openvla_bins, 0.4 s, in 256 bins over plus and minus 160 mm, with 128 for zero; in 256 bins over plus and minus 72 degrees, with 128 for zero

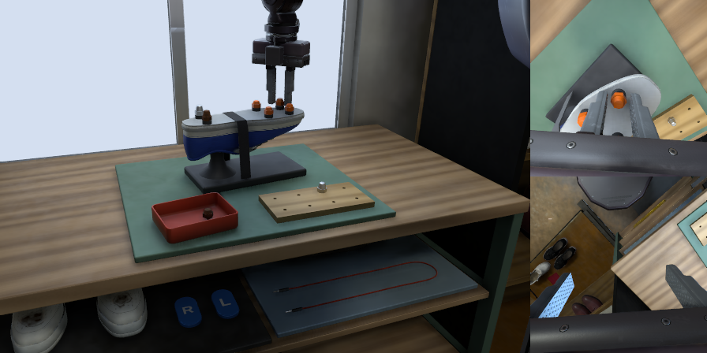R 444 -250 673, -1 92 39, -96 -11 25, 110. L 32 -166 1014, -1 92 38, 91 17 -37, 26. Base. Camera 406, 1 -92 -39

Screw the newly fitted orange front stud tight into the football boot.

128 128 128 128 128 128 255 128 128 128 129 44 93 60 128 128 128
